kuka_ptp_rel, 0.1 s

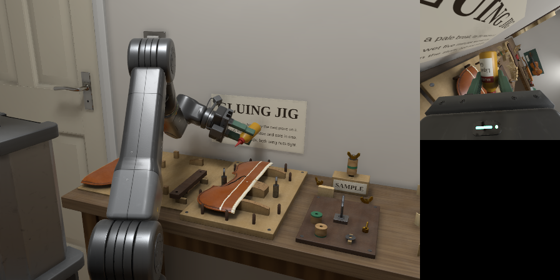R joints -26 50 73 -67 87 61, 670 38 124, 24 -90 -35, -35 -42 84, 34. Torso joints 302. Base. Camera -416 -460 507, 82 48 -31, 50 -86 -1

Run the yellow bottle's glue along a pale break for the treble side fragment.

PTP_REL {A1 -1.07, A2 0.21, A3 0.29, A4 -0.11, A5 0.50, A6 -9.70}
GRIP(28.9)
